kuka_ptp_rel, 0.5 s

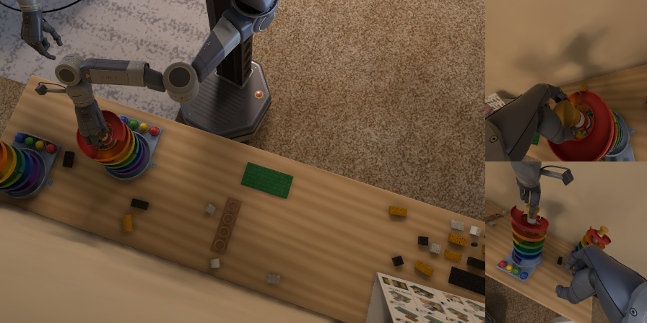R joints 97 97 -92 107 116 -46 -7, 430 -335 1090, 2 27 -96, 97 23 8, 23, tips 15 21 124, 15 73 125, 6 44 74, -10 40 66, -22 39 60. L joints -16 90 -86 47 50 -99 97, 595 -73 1066, 0 0 -100, -78 -62 0, 47, tips 15 -16 125, 24 -78 125, 7 -78 125, -10 -40 65, -21 -39 60. Torso joints 639. Base. Camera 674 507 2250, -19 -11 -98, -49 87 0

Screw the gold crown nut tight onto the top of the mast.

R: PTP_REL {A1 -0.02, A2 -0.01, A3 -0.06, A4 0.02, A5 -0.05, A6 0.06, A7 0.02}
R: GRIP(22.5)
L: PTP_REL {A1 -5.17, A2 0.43, A3 -0.64, A4 -9.38, A5 1.14, A6 -3.31, A7 5.85}
L: GRIP(46.6)
